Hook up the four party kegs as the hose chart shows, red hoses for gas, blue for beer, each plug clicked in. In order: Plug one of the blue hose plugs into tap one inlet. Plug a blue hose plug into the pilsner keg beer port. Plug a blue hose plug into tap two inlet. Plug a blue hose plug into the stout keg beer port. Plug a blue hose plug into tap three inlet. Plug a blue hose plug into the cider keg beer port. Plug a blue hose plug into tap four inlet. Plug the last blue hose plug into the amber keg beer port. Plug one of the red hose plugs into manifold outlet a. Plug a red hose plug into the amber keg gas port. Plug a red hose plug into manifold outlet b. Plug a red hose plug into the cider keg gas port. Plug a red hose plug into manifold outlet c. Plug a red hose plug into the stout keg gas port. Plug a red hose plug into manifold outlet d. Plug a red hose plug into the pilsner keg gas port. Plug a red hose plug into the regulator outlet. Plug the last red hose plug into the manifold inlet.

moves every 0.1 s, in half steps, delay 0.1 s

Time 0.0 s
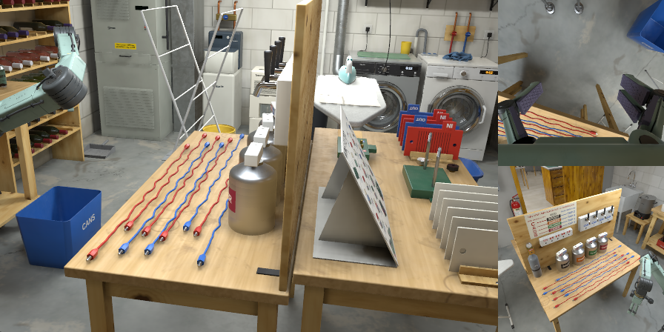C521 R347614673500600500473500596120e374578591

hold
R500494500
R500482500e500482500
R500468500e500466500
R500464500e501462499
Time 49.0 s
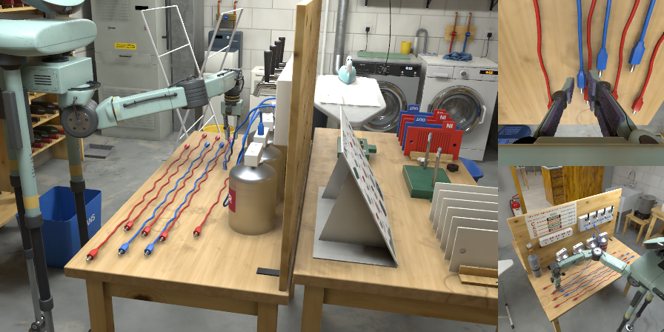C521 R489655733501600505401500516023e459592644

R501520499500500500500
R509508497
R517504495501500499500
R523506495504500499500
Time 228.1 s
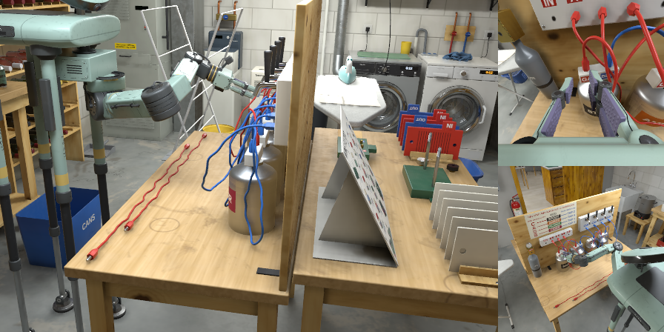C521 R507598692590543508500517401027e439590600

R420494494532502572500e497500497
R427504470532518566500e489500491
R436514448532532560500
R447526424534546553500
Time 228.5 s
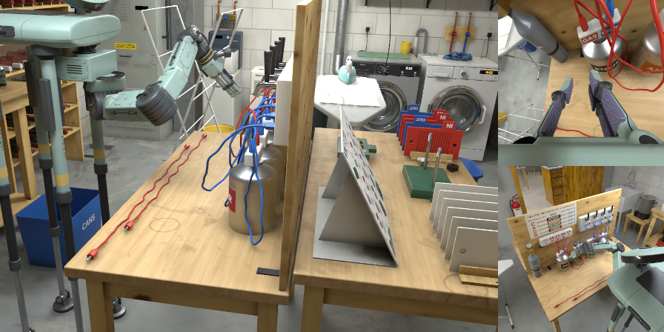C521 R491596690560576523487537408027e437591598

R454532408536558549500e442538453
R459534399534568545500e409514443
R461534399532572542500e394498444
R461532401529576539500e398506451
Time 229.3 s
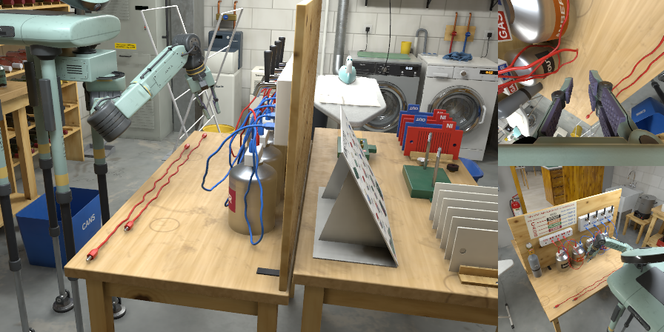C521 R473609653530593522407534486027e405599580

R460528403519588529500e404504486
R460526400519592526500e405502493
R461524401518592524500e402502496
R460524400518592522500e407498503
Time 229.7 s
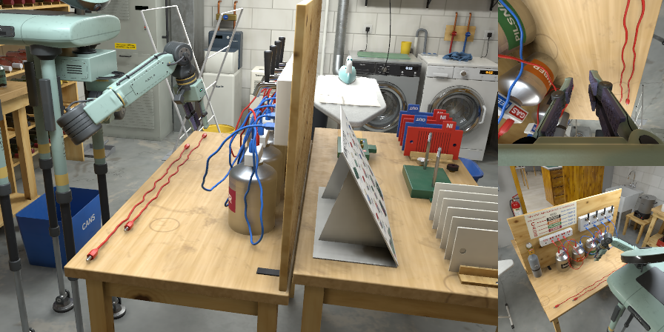C521 R466614635525595520410515540027e385601577

R460522400515590519500e411498508
R459520399515590519500e412492512
R457520397515590516500e419494516
R459518399514590514500e426492518
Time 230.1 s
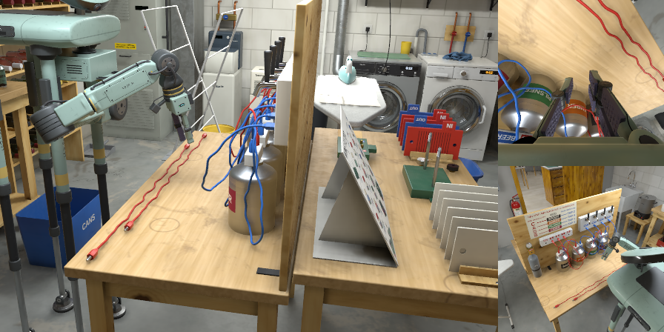C521 R457620612522596516460494591027e366601578

R456520396514590514500e432486521
R454516394511588514500
R453516396510586513500
R452516391508588514500e456480520
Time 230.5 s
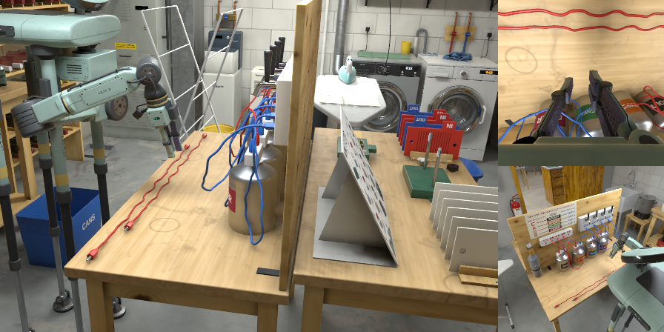C521 R448623591522597512522483596027e351599582

R450516390507588513500e461474520
R450514393502586514500
R446516391500588514500
R447522398495586515500e487470512
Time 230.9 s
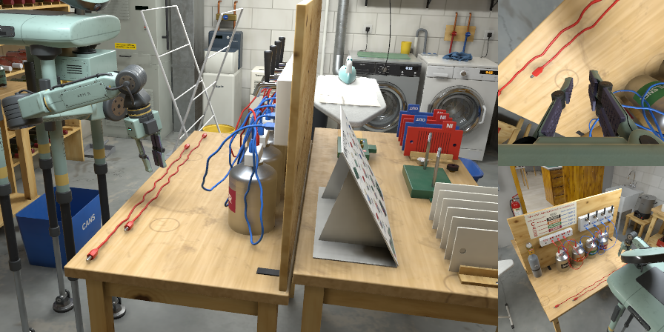C521 R438627568518598505576483563027e343594585

R450528407490584515500e491468511
R457532425483576517500e497470508
R464534448480566516500e500476506
R481534474486546511500
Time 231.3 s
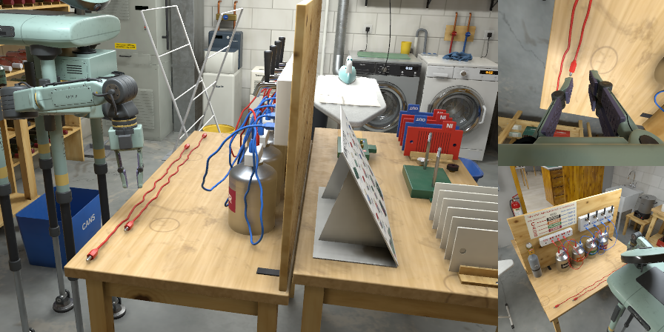C521 R427632549506600492599494510027e341589588

R493530490493526507500
R500518497497510503500
hold
R501500501500500500500
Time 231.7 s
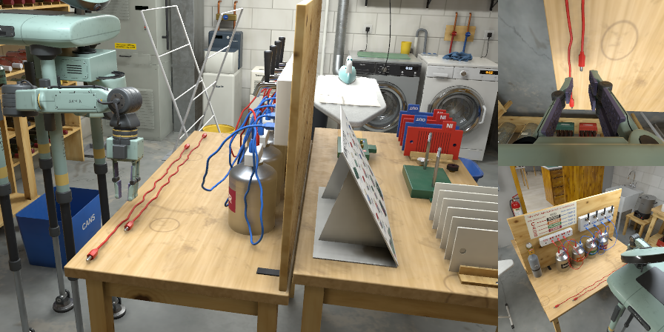C521 R425638545498599485599500487027e342588587

hold
R501502501500500500497
R501514504
R501530507
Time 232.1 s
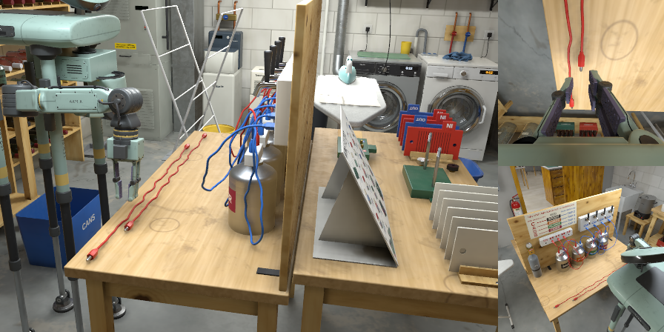C521 R425638546498599485599500487027e343588587

R502554514501502499500e493524498
R505572520501504499500e494528497
R505576520
R504570516500502500500
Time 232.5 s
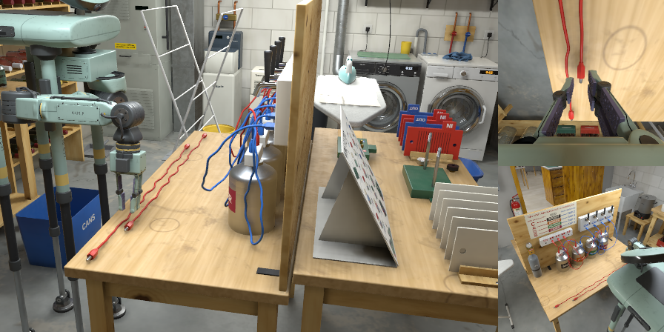C521 R425648548498599486599500485024e341592587

R503556509
R500540503
R500524500
R500512500
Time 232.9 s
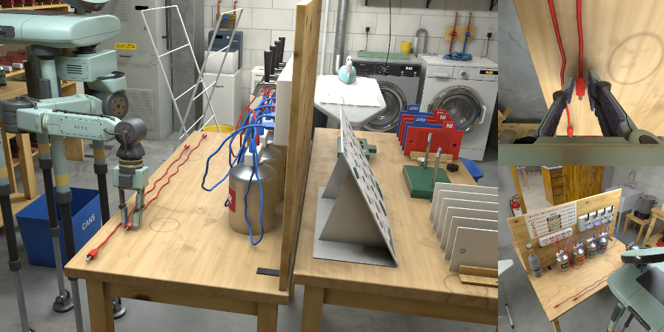C521 R426661550498599486599500485024e341599586

hold
R500504500500500500476
hold
hold
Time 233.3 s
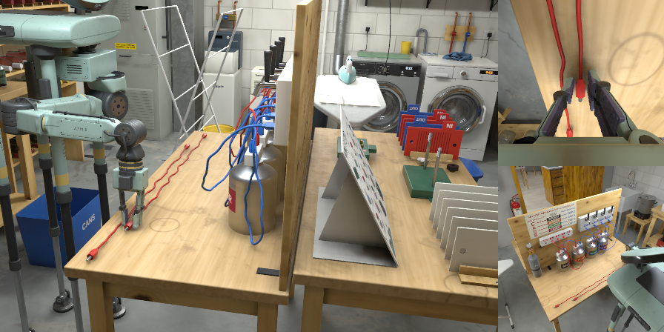C521 R426661550498599486599499485021e341599586

hold
hold
hold
hold
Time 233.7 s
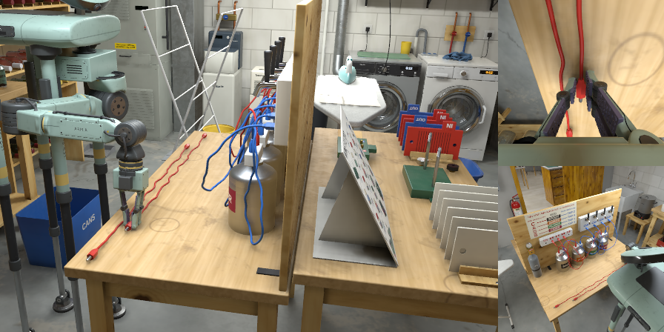C521 R426661550499599486599499484015e341600586

hold
R499492501
R499478501501498501500e501482501
R504454504503494500500e504472502
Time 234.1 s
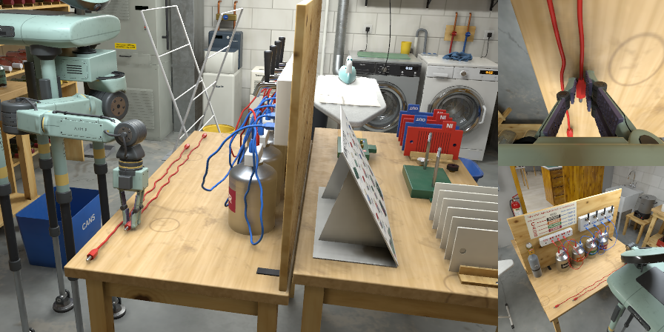C521 R426660550498599486599500485015e341599586

R510432507504490499500e507466502
R515410513507484499500e510462502
R518396519510480499500e517458500
R526392530513478499500e526458498
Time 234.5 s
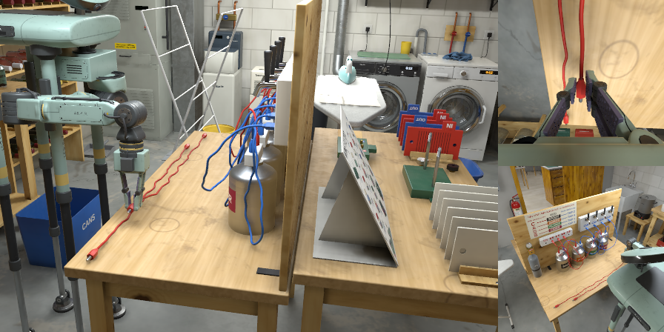C521 R428646552500599489600499493015e342593586

R536398543514476498500e531462495
R547412558516474496500e537468492
R552424569514474495500e538476491
R559432579514474495500e546478490
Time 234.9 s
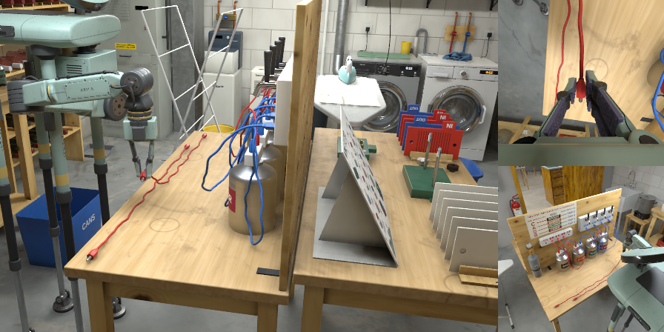C521 R436626562503600499599497510015e348585586

R562436585516476493500e548480490
R563438586517476492500e553484489
R562438585516474490500e554484490
R563438586516474490500e558484492
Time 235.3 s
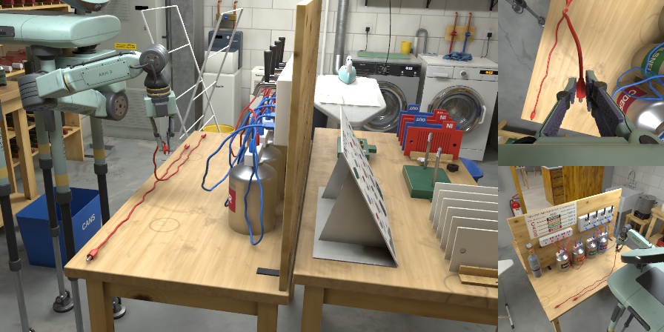C521 R448612579507599510596490527015e357581584

R564436588514474489500e562482493
R564438585514476489500e564484494
R563438586514476489500e567484497
R562438585514476486500e566486500
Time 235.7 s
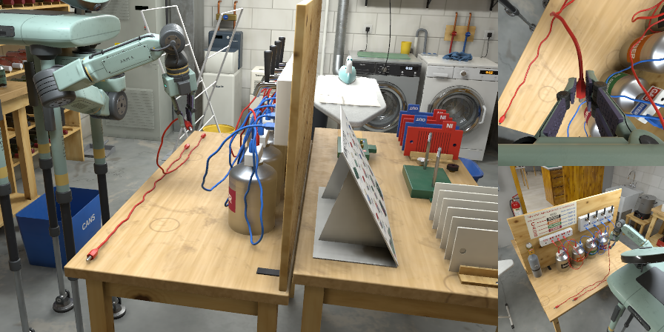C521 R461599597511597522588480543015e370577583

R564438588513474485500e569486503
R563444586513474485500e571488505
R564450588512472483500e575492506
R567460591512466480500e576500508
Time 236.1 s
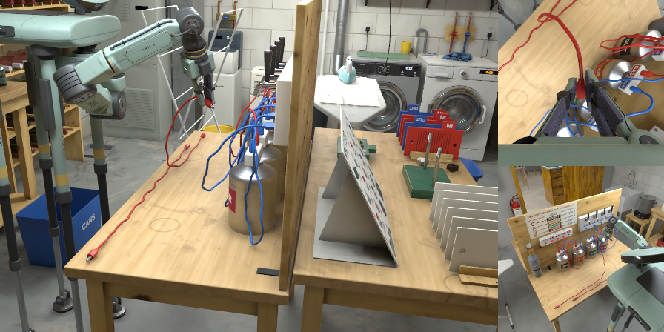C521 R473588613515594531578469554015e384573583

R567472591509462478500e578506509
R571478595508458473500e582514510
R571484595506458472500e582516513
R571490589505460473500e580518518
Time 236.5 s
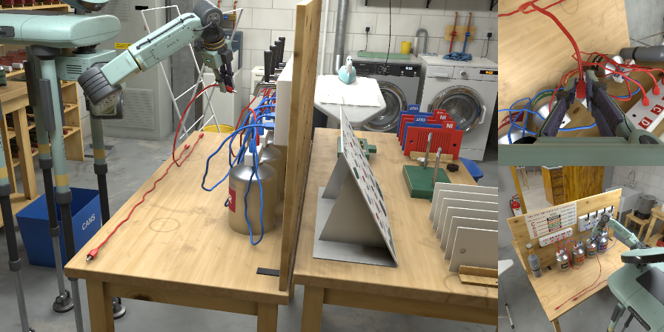C521 R488581635519588543552454572015e401574585

R574490584505460473500e583518523
R583494567503466475500e583516529
R592500545505474479500e578514533
R599504519505482485500e574512537
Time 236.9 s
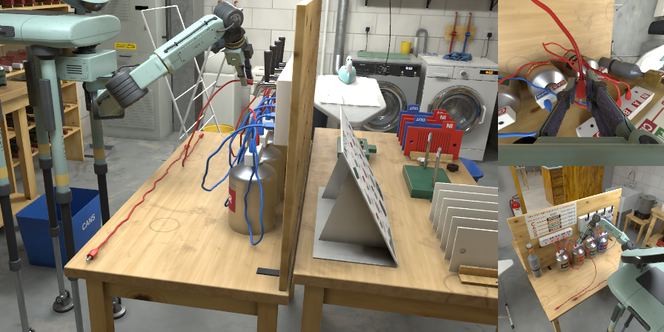C521 R504579650522583551523445580015e418577590

R600506501503488489500e571508543
R589506489500494492500e558502541
R572506486500498494500e546498536
R547504488
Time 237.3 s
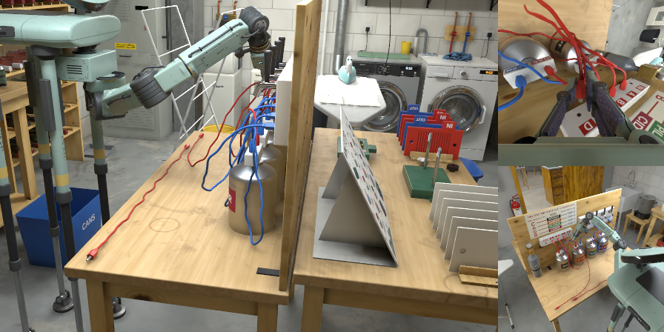C521 R523580651522580555511442580015e434578599

R526502492
R511500495
hold
hold
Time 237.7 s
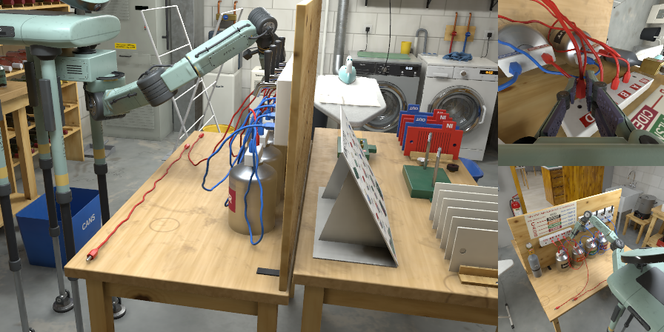C521 R528580650523580555511442580015e438578603

hold
hold
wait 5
R509502497
R516504496
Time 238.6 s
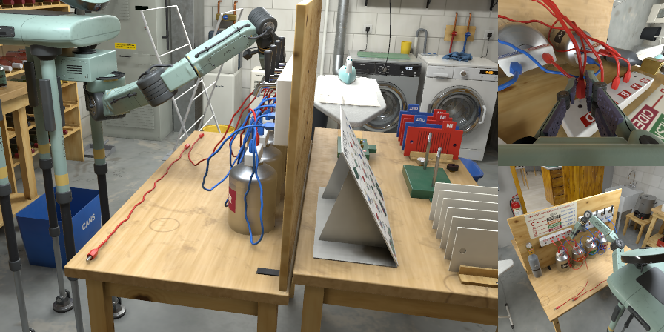C521 R528580650523580555512442580015e438578603

R517504498
R516502499
R513500499
R511498497
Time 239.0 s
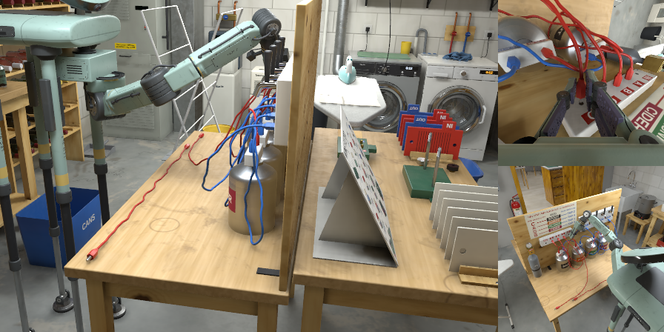C521 R531581649523580555512442580015e440578605

R510500499
R507500499
R506500497
hold
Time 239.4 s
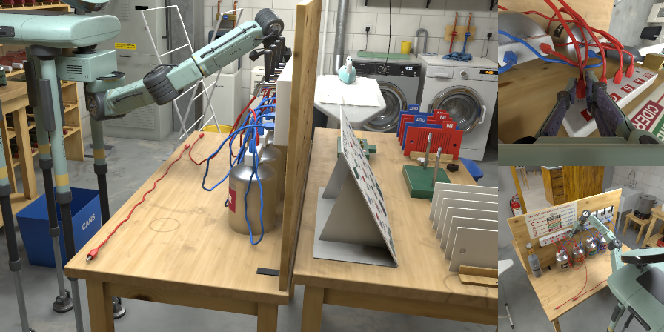C521 R533581649523580555511442580015e442578607

hold
hold
R506502497
R510502496
R514502495
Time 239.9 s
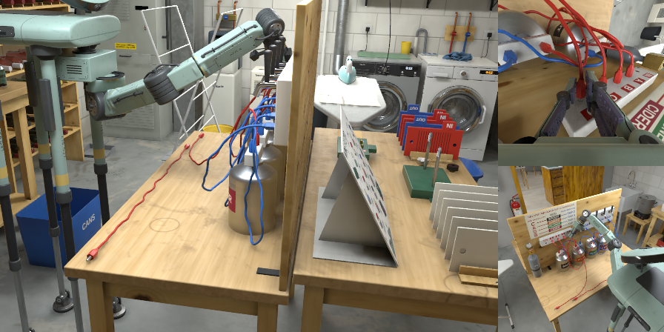C521 R534581649523580555511442580015e442578608

R517502495500504497500
R516502493
R517502492
R520504492500504497500
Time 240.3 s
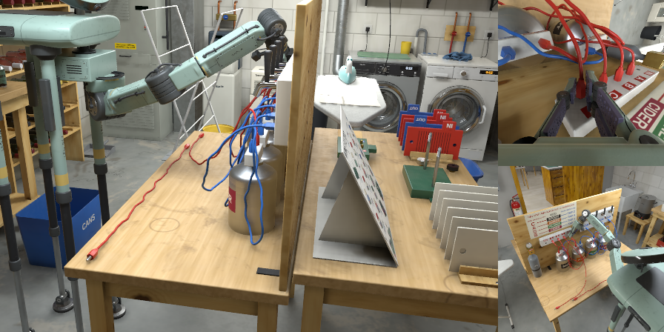C521 R535581649523580555511442580015e444578609

R521504491
R516504493500506497500
hold
R514504492
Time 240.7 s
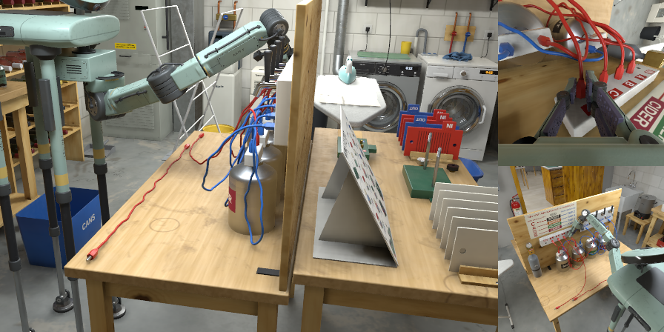C521 R536581649523580555511441580015e445578610

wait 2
R507502496499502499500
R501502499500500500512
R500500500
hold
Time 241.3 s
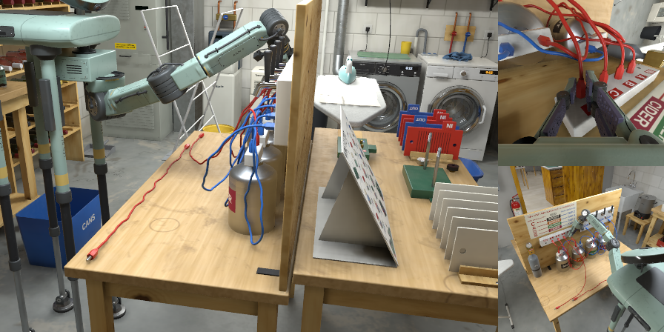C521 R537581648523580555511441580017e445577610

R499498501
hold
hold
hold
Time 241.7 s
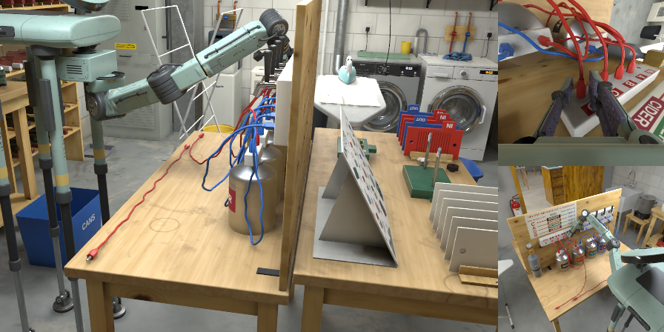C521 R536581648523580555511441580027e445578610

hold
R494492494
R488484490
R469468485499498499500e479482487
R451460483497496497500e467474477
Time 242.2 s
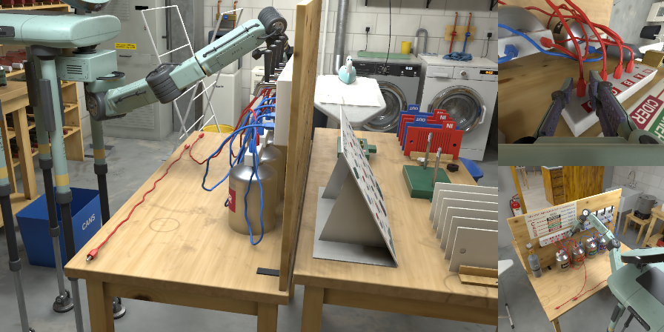C521 R535579647523580555511441580027e444577610

R428450486496494496500
R408448494496490496500
R401460515493484493500
R401474539492480491500e444494462
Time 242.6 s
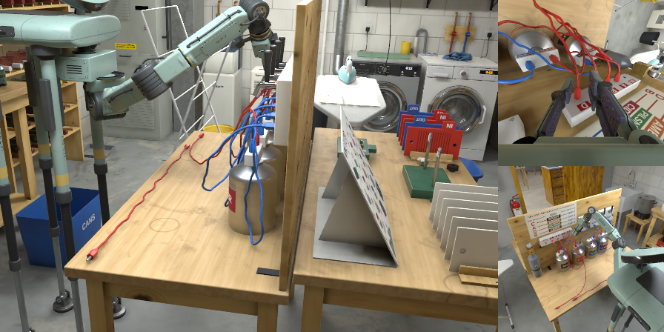C521 R519569645523581554505444582027e434573603

R414494566490476490500e455498471
R426510587488474490500
R437524607486470488500
R443530617486470488500e510502504
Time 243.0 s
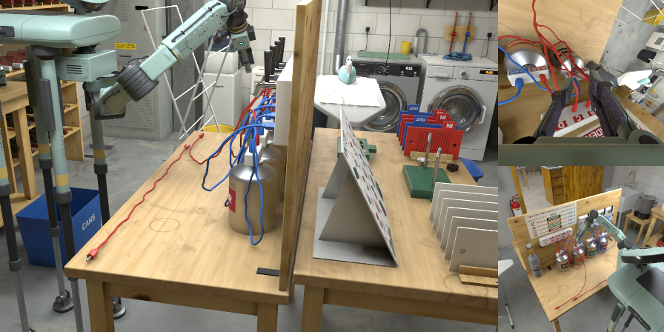C521 R502568659522584550487451586027e425573596

R445532622486468488500e517498512
R445532622488468487500e521492519
R446532618489470488500e530494526
R446534618488470490500e554508537
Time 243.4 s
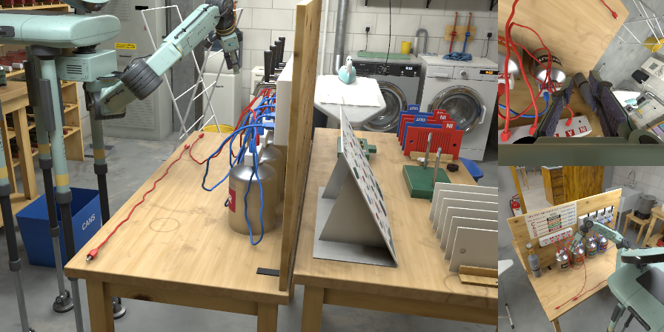C521 R491575683519586546464462585027e428572598

R448536616486470488500e564510544
R449544615486468488500e558500550
R449554609486466491500e558502555
R452566604485466493500e568520562
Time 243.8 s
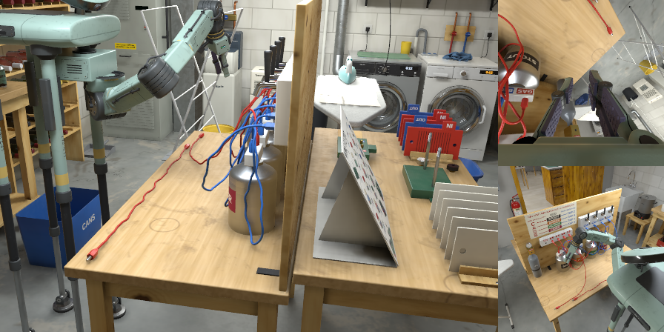C521 R480583707517590541444474579027e438572607

R457576597485466493500e565522565
R457584594485466493500
R457584591485466493500
R457586594483464494500
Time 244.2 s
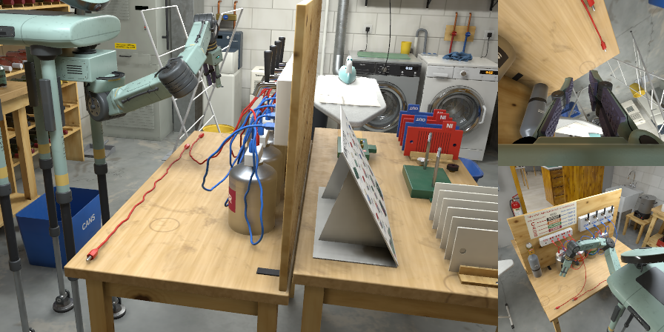C521 R472597724513593535428485568027e451575620

R460584591485466495500e543500586
R457588594485464495500e542502596
R458588590486464497500e537510600
R460588585486464497500e534518603
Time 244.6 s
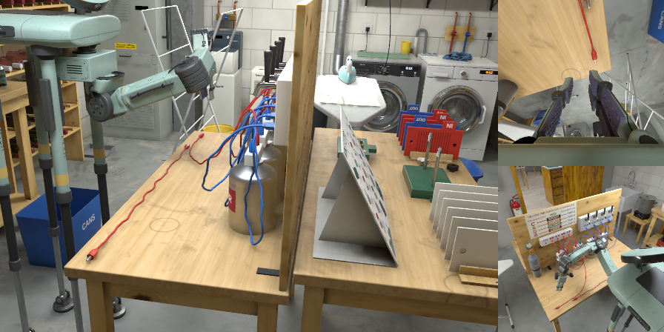C521 R463615743509596526413495549027e460575638

R467582570486470500500e527522593
R476572553487474501500e521522577
R488556531492482500500
R493538515494490500500
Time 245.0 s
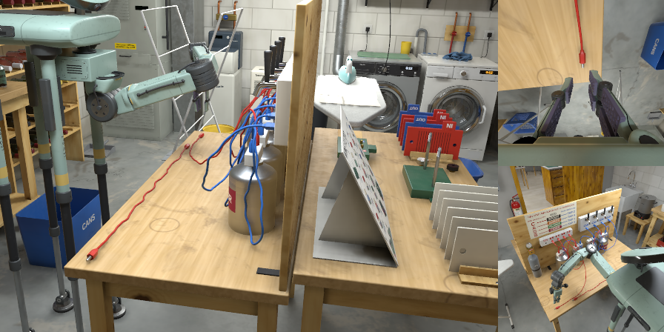C521 R456631758505598517404499528027e466579658

R497520506497496500500
hold
R501500499
hold
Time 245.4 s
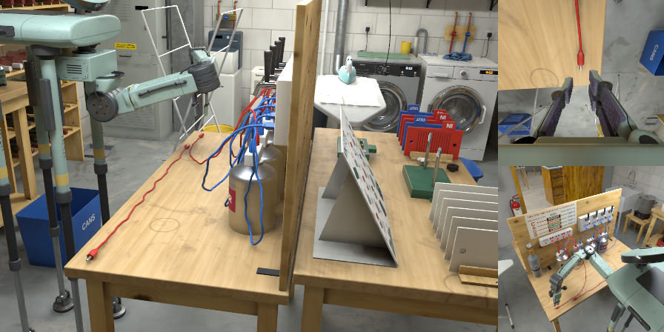C521 R455637760504599515403500524027e467581662

R500502500
R499514496
R497530491499500501500
R498556486497498503500
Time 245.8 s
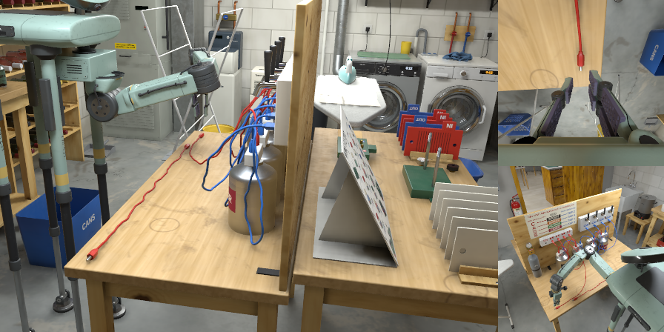C521 R455638759504599515403500524027e467581661

R496576482496498501500e507530490
R496584482e507532487
R498574486e506528492
R499558493e504522499
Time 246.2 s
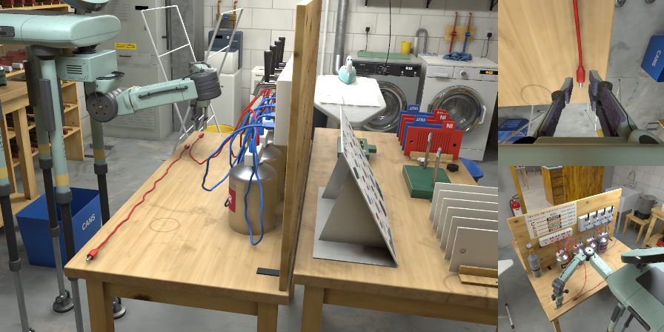C521 R454653756503599513403500523027e469587659

R500544497499500501500e504518502
R499526499
R500514500
hold
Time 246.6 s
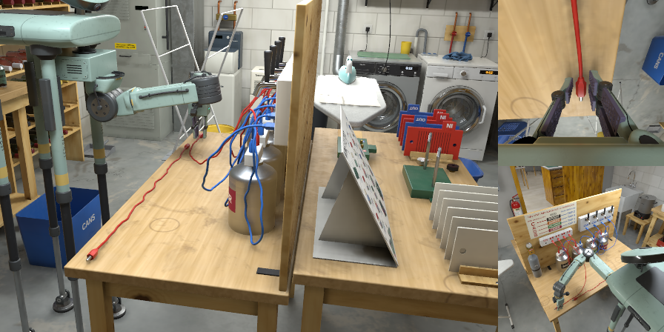C521 R454661755502599512403499523027e470591659

hold
R500502500500500500473
hold
hold
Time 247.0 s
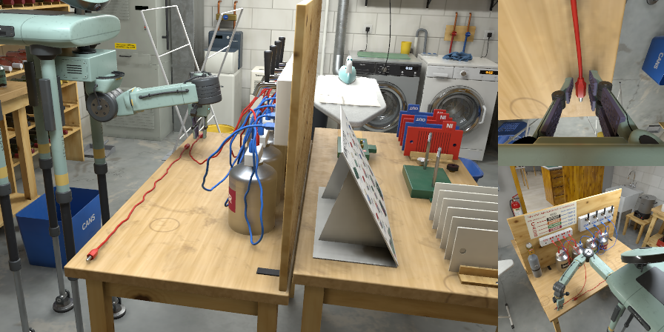C521 R454661755502599512403499523025e470592659

hold
hold
hold
hold
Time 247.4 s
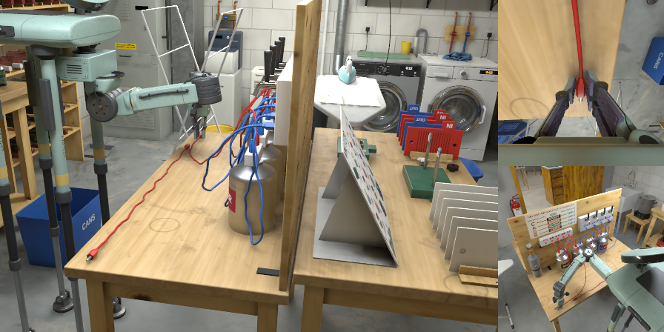C521 R454661755502599512403499523017e470592659

hold
hold
hold
R501492499
R501478499500498497500
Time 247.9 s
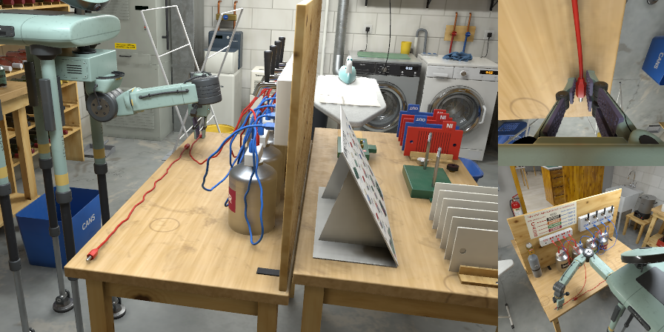C521 R454661755502599512403499523017e470592659

R503454494497494494500
R505432487495490489500
R509410480490486484500e483436497
R513400471489482480500e483446491
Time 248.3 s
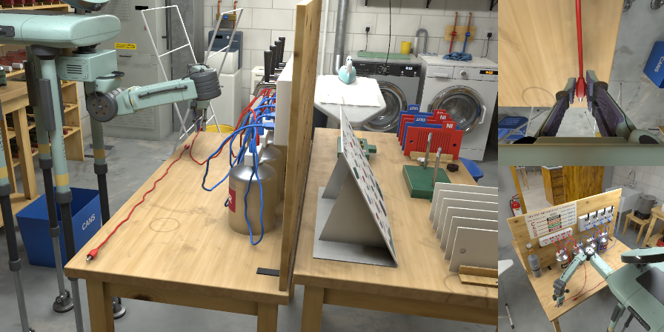C521 R455651753507599510402505518017e469587659

R531410460495478480500e490482466
R547432447500474480500
R557446426505472482500
R556454411506472480500
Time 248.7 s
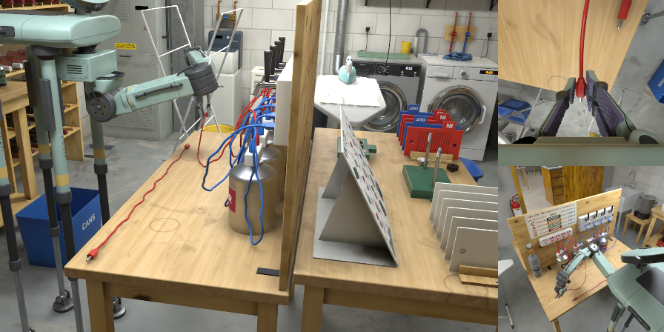C521 R461635746518598510402518504017e466581651

R556454397508472479500
R555452390505474479500e447520369
R551448388503478477500e435518374
R545444388501482477500e426510388
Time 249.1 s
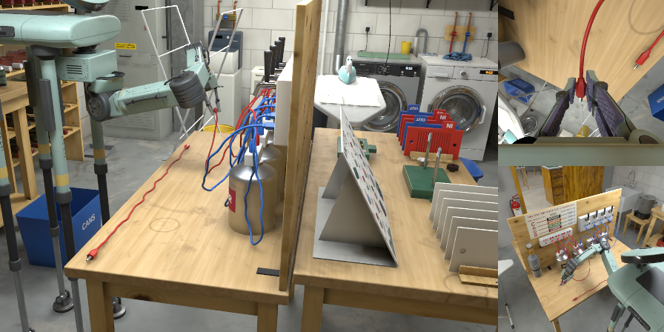C521 R472625726529594520406532486017e458584625

R543436382496484476500e416502395
R541432381494488476500e414498410
R535430383488494476500
R531428382484498477500
